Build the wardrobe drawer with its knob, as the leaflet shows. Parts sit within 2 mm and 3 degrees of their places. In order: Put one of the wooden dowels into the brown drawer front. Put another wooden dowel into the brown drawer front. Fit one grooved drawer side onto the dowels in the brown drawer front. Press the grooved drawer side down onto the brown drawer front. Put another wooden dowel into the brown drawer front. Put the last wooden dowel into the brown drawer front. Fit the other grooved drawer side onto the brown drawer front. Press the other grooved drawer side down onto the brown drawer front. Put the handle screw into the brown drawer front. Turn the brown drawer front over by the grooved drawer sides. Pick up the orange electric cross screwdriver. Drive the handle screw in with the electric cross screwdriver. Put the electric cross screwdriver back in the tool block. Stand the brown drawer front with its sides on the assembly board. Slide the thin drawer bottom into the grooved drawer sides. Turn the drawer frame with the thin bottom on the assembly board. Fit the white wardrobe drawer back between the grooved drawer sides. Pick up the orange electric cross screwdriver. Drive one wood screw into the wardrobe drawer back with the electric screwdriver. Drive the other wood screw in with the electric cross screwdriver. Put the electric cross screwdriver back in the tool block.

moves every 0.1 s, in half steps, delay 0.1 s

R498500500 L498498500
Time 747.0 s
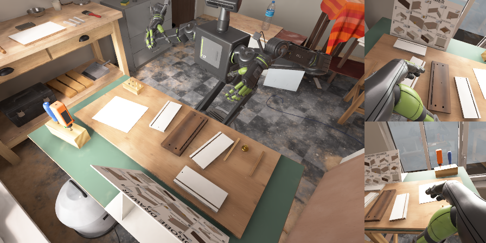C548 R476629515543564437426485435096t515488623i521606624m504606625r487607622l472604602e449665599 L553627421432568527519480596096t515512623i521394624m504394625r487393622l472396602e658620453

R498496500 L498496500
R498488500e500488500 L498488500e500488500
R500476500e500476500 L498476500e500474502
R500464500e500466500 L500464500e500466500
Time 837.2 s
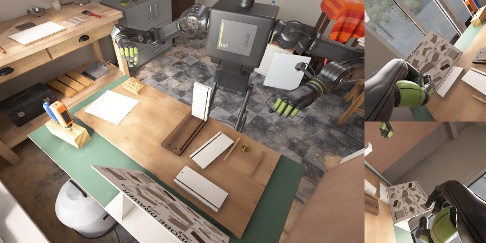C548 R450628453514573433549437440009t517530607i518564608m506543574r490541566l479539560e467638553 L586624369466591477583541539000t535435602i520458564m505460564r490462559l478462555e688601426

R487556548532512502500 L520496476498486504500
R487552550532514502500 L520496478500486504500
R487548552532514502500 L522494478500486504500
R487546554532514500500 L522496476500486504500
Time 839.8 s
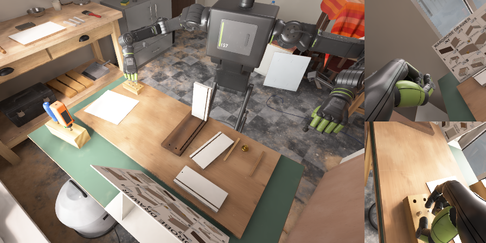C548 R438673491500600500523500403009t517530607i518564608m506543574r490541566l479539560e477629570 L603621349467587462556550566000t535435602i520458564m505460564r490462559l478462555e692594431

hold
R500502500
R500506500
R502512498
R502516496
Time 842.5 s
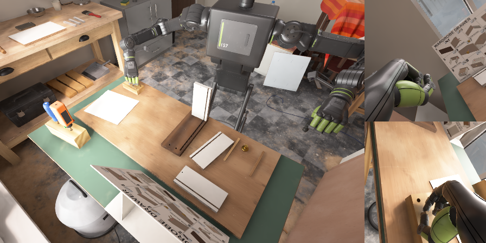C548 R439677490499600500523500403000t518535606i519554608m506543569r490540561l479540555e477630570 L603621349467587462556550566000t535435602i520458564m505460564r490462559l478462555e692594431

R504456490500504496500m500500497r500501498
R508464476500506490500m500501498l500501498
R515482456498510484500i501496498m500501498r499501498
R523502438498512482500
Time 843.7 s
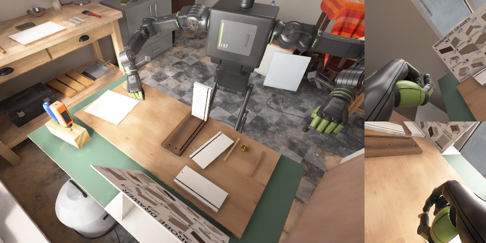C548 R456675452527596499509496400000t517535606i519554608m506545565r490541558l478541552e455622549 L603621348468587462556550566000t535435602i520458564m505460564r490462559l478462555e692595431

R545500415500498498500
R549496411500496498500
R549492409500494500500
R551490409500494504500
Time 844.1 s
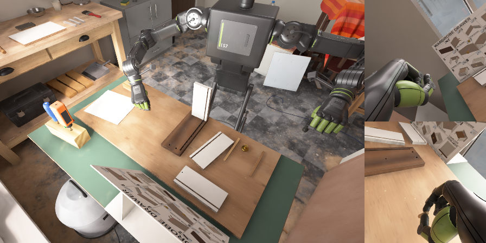C548 R465675433529596500511497401000t517535606i519554608m506545565r490541558l478541552e455633531 L603621349468587462556550566000t535435602i520458564m505460564r490462559l478462555e692595431

R551490411500494508500
R551488413500494510500
R551484413498494514500
R551482413498494516500
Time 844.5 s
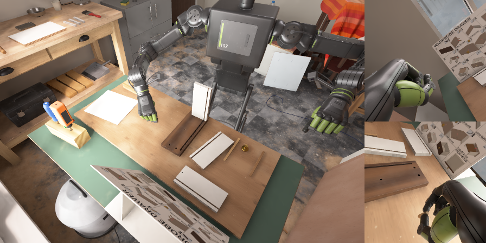C548 R476673412525597502516498401000t517535606i519554608m506545565r490541558l478541552e458641509 L603621348468587462556550566000t535435602i520458564m505460564r490462559l478462555e692595431

R551480413498494520500
R549480415496494524500
R541488429496496524500
R531498444496498520500
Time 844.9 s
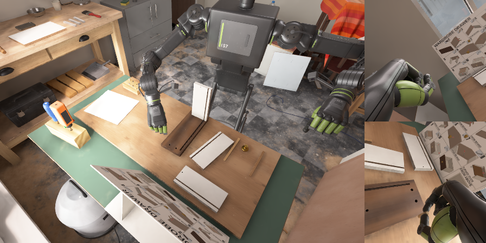C548 R487670393510599502521500402000t517535606i519554608m506545565r490541558l478541552e464641487 L604621348468587462556550566000t535435602i520458564m505460564r490462559l478462555e692595431

R516516468496498512500
R506530488498498506500
R500530500
R500520502
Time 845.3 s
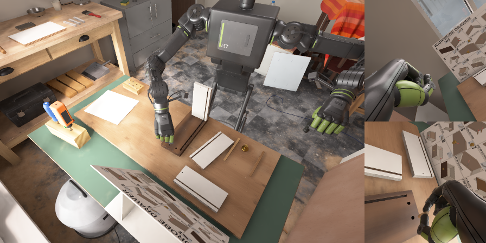C548 R491674384499600501523501403000t517535606i519554608m506545565r490541558l478541552e469642479 L604621348467587462556550566000t535435602i520458564m505460564r490462559l478462555e692594431

hold
R500500502
hold
hold
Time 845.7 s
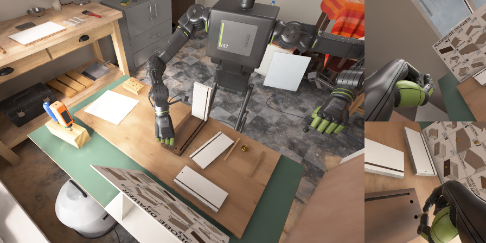C548 R491676384500600500523501403000t517535606i519554608m506545565r490541558l478541552e470642479 L604621348467587462556550566000t535435602i520458564m505460564r490462559l478462555e692594431

hold
hold
R498498504
R498498506
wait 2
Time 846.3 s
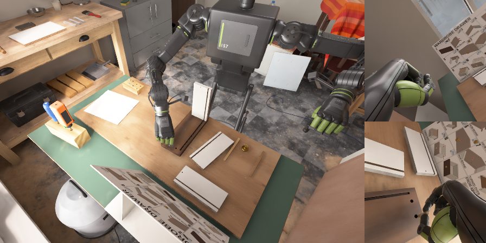C548 R491676384500600500523500403000t517535606i519554608m506545565r490541558l478541552e470642480 L604621348467587462556550566000t535435602i520458564m505460564r490462559l478462555e692594431

hold
R500500502498500500500
R500502502496500500500
R500504502494500498500
R502506504492500498500
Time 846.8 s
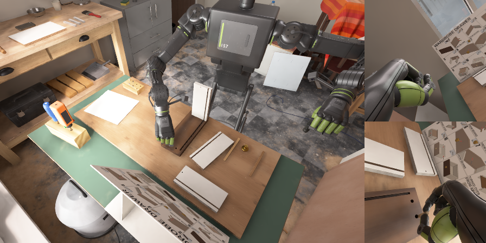C548 R491676384500600498523499403000t517535606i519554608m506545565r490541558l478541552e470643481 L604621348467587462556550566000t535435602i520458564m505460564r490462559l478462555e692594431

R502506504492500498500
R500504502
R500502502498500500500
hold
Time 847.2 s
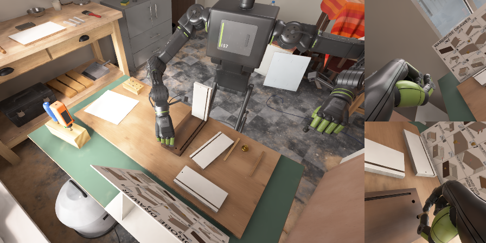C548 R492678384501600494522494403000t517535606i519554608m506545565r490541558l478541552e470645483 L604621348467587462556550566000t535435602i520458564m505460564r490462559l478462555e692594431

hold
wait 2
R498500504
R498504504
R498506502
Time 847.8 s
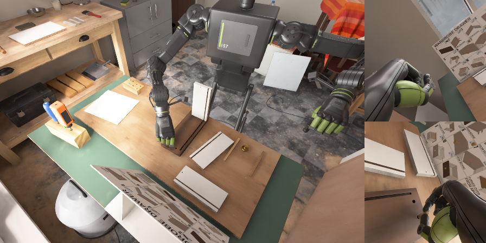C548 R492678384501600494523494403000t517535606i519554608m506545565r490541558l478541552e470645483 L604621348467587462556550566000t535435602i520458564m505460564r490462559l478462555e692594431

R500506502
R500504502
R500504502
hold
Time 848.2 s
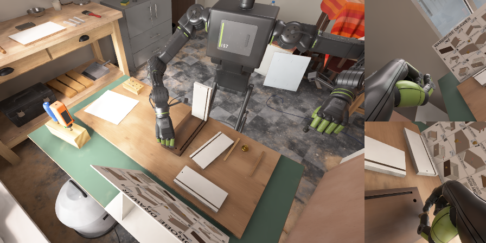C548 R492680384501600494522494403000t517535606i519554608m506545565r490541558l478541552e470645483 L604621348467587462556550566000t535435602i520458564m505460564r490462559l478462555e692594431

R500502504
L498498502
hold
hold
Rt502506497i501494497r500501500
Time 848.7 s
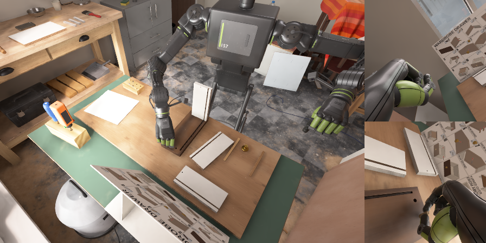C548 R492680384501600494522494403000t518535606i519554608m506545565r490542558l478541552e470645483 L604621348467587462556550566000t535435602i520458564m505460564r490462559l478462555e692595431

Rt502514493i502487492m500500501r500501501l500500501
Rt503522486i504480485
R500502504t504525483i505478482m500500499r500501499l500501499
R500504504i505477481
R500508504r500501498
R498512504m500500499
R498516502r500500499l500500499
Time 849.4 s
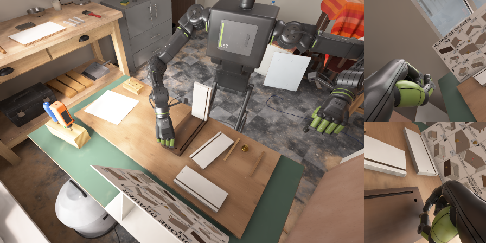C548 R492680384501600493523493403000t517536606i519554608m506545564r490543557l478542552e470646484 L604621348467587462556550566000t535435602i520458564m505460564r490462559l478462555e692595431

R498522502
R498524504
R498528504
R498530504
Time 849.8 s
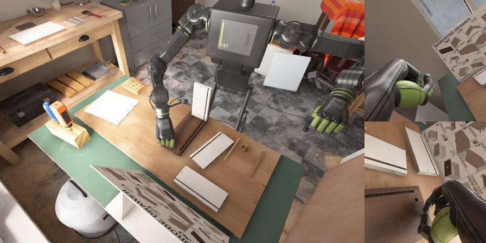C548 R492681384501600493523493403000t517536606i519554608m506545563r490543556l478542551e471646484 L604621349467587462556550566000t535435602i520458564m505460564r490462559l478462555e692595431

R498530504
R498530504
R498530504
hold
hold
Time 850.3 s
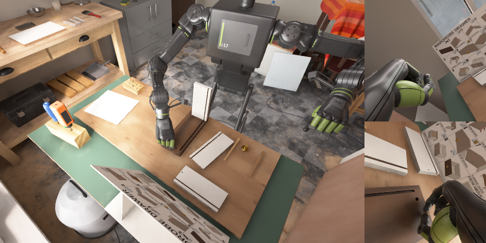C548 R492682384501600492523492403000t517536605i519554607m506545563r490543556l478542551e471646484 L604621349467586462556550566000t535435602i520458564m505460564r490462559l478462555e692595431

R498524504t502514493i503487492
R498520504t500500501i500499500
R498512502502500500500t500498500i500502500
R500502502500500500500t500495500i500504500
R500490502t500492500i499510500m500500502r500499502l500499501
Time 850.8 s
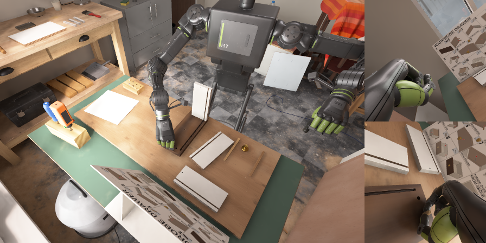C548 R492683384501600493523493403000t517534605i519555607m506545563r490543556l478542551e471647484 L604621348467587462556550566000t535435602i520458564m505460564r490462559l478462555e692595431

R498486504498500498500t500492501i499509500m500500506r500498504l501497503
R498480504t500498501m500498507r500499503l500499504
R500472504t500502501m500499507r500499506l501499503
R498458510500502500500m500500505l500501504
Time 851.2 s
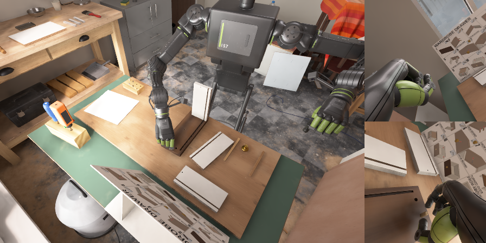C548 R492679384502600493523492403010t517528606i518565607m506543571r490541560l478540555e470646484 L604621348467587462556550566000t535435602i520458564m505460564r490462559l478462555e692595431

R494448520r500499505l501499504
R490440540500504500500i500499500m500500502r500500502l501499504
R483436560500508500500r500500502
R479436576502510500500
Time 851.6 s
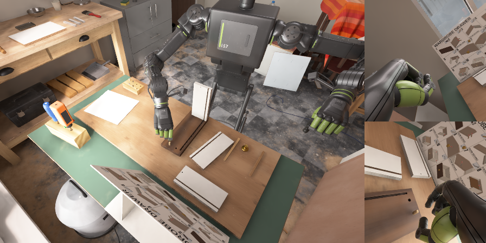C548 R489667392501600492519492402009t517530606i518564607m506543574r490540565l479539559e464643489 L604621348467587462556550566000t535435602i520458564m505460564r490462559l478462555e692595431

R477434584502510498500
R479434586502510498500
R479434586502510498500
R477436586502510498500
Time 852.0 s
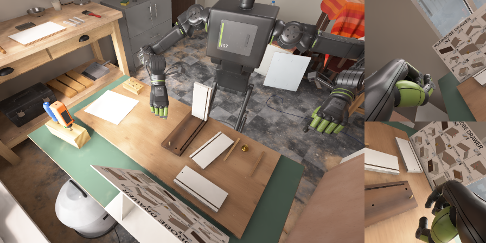C548 R485653410501600493511493401009t517530606i518564607m506543574r490540566l479539559e456637503 L603621348467587462556550566000t535435602i520458564m505460564r490462559l478462555e692595431

R477434586502510498500
R477434586504508498500
R477434586504508500500
R477434586502510500500
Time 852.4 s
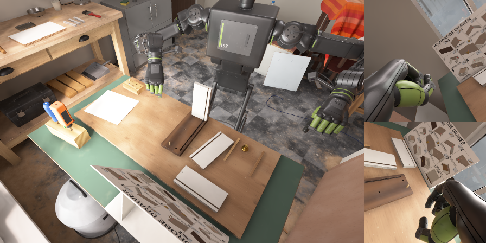C548 R480639429500600494504494400009t517530606i518564607m506543574r490540566l479539559e450627517 L603621348467587462556550566000t535435602i520458564m505460564r490462559l478462555e692595431

R477436584502510498500
R475444574502508498500
R473454562502508498500
R473466554502508498500e507448568
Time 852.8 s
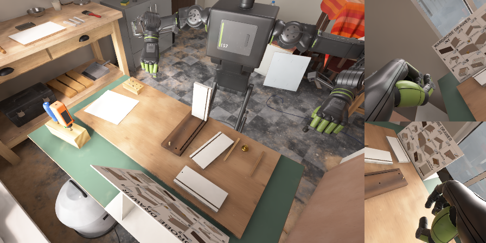C548 R475628443500600495498495400009t517530606i518564607m506543574r490540566l479539559e447615531 L603621348467587462556550566000t535435602i520458564m505460564r490462559l478462555e692595431

R471484546502506500500e516512536
R469500542502504500500e522566510
R465508542502506500500
R459522549502508500500e536576520
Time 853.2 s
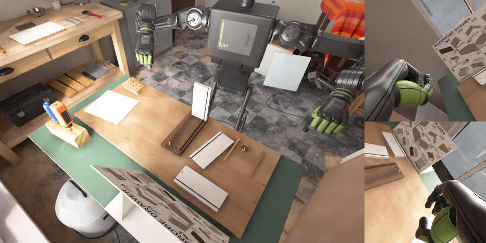C548 R469625453500600496493496400009t517530606i518564607m506543574r490540566l479539559e450617540 L603621348467587462556550566000t535435602i520458564m505460564r490462559l478462555e692595431

R451542563502510500500e554590531
R445556571504510500500
R445560573504510500500
R443560571504512500500
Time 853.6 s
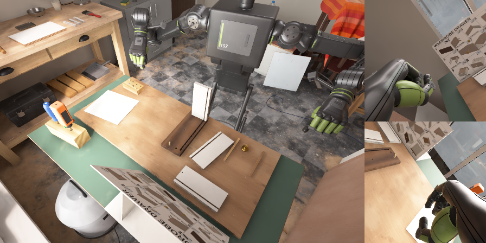C548 R458635467500600497486497401009t517530606i518564607m506543574r490540566l479539559e462636546 L603621349467587462556550566000t535435602i520458564m505460564r490462559l478462555e692595431

R439560567504512502500
R435560565502510502500
R435560565502510500500
R435560565504510500500
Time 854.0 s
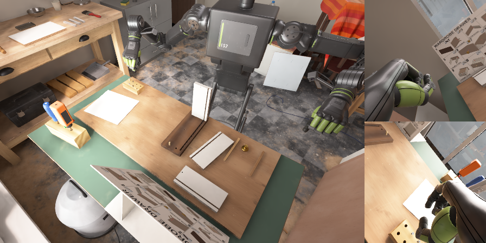C548 R444648482500600498478498403009t517530606i518564607m506543574r490540566l479539559e477647553 L603621349467587462556550566000t535435602i520458564m505460564r490462559l478462555e692595431

R437560565504510502500
R441560561502510502500
R449558553502510500500
R464554538502508500500
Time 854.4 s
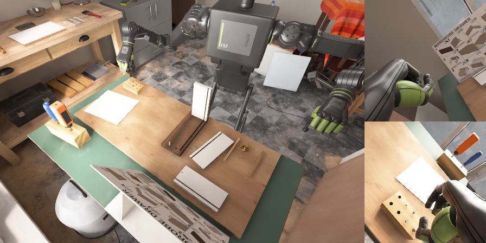C548 R431661495500600499470499405009t517530606i518564607m506543574r490540566l479539559e485651557 L603621349467587462556550566000t535435602i520458564m505460564r490462559l478462555e692595431

R480552522
R492542508
R498528502
R500514500
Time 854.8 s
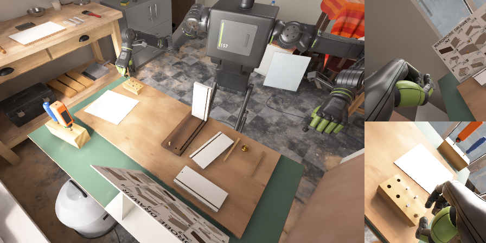C548 R426672500500600499468500405009t517530606i518564607m506543574r490540566l479539559e489653558 L603621349467587462556550566000t535435602i520458564m505460564r490462559l478462555e692595431

hold
R500500500
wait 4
R502500496
hold
